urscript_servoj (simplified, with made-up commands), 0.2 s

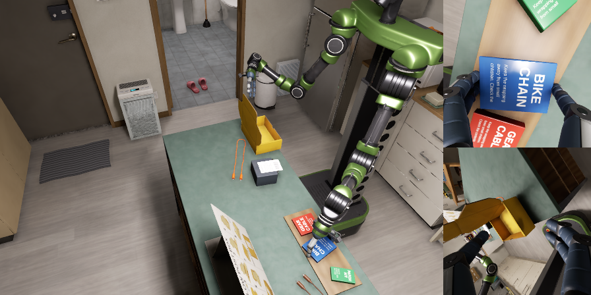R joints 49 19 97 92 -109 123, 493 -403 1011, 28 64 -72, -47 -56 -68, 96, tips 0 -57 146, 12 56 147, -12 56 147. L joints 35 23 84 6 -66 157, 567 573 865, -5 15 -99, 96 28 0, 115, tips 0 65 146, 12 -66 146, -12 -67 147. Torso joints 613. Base. Camera 1143 1054 2064, -22 -69 -69, -95 31 -2
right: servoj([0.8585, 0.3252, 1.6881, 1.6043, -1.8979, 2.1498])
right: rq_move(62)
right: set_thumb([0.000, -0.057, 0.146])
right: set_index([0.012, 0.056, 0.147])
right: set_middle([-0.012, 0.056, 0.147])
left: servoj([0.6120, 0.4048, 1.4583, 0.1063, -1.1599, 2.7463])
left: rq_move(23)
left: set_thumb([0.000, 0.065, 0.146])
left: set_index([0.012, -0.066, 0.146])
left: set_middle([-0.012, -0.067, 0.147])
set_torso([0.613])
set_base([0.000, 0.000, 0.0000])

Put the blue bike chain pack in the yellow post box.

right: servoj([0.8595, 0.3251, 1.6881, 1.6051, -1.8985, 2.1496])
right: set_thumb([0.000, -0.057, 0.145])
left: servoj([0.6069, 0.4178, 1.5385, 0.1076, -1.2535, 2.7488])
left: rq_move(53)
left: set_thumb([0.000, 0.055, 0.148])
left: set_index([0.012, -0.057, 0.148])
left: set_middle([-0.012, -0.059, 0.149])
set_base([0.000, 0.000, 0.0003])
